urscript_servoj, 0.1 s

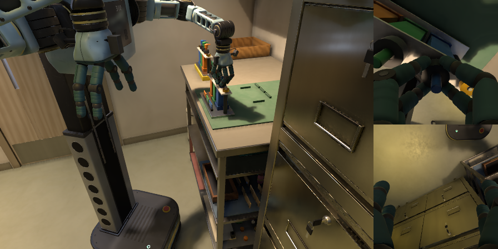R joints 99 94 -76 136 -73 107 134, 303 -329 1209, 0 0 -100, 0 100 0, 112, tips 19 -66 131, 19 66 131, -19 66 131, -19 -66 131. L joints 76 68 -90 111 -100 80 9, 428 293 1014, 0 0 -100, 82 -57 0, 9, tips 19 12 130, 19 -14 130, -19 -12 129, -19 12 130. Torso joints 840. Base. Camera 605 -694 1402, -29 80 -52, 95 31 -6
servoj([1.7322, 1.6488, -1.3213, 2.3814, -1.2741, 1.8591, 2.3455]) # right
rq_move(0) # right
set_thumb([0.019, -0.066, 0.131]) # right
set_index([0.019, 0.066, 0.131]) # right
set_middle([-0.019, 0.066, 0.131]) # right
set_ring([-0.019, -0.066, 0.131]) # right
servoj([1.3193, 1.1902, -1.5746, 1.9458, -1.7470, 1.3877, 0.1636]) # left
rq_move(233) # left
set_thumb([0.019, 0.012, 0.130]) # left
set_index([0.019, -0.014, 0.130]) # left
set_middle([-0.019, -0.012, 0.129]) # left
set_ring([-0.019, 0.012, 0.130]) # left
set_torso([0.840])
set_base([0.000, 0.000, 0.0000])

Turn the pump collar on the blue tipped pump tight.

servoj([1.7316, 1.6486, -1.3220, 2.3802, -1.2750, 1.8587, 2.3444]) # right
servoj([1.3219, 1.1867, -1.5758, 1.9420, -1.7472, 1.3892, -0.4649]) # left
rq_move(254) # left
set_thumb([0.018, 0.001, 0.125]) # left
set_index([0.019, 0.007, 0.120]) # left
set_middle([-0.019, 0.005, 0.121]) # left
set_ring([-0.019, -0.006, 0.121]) # left
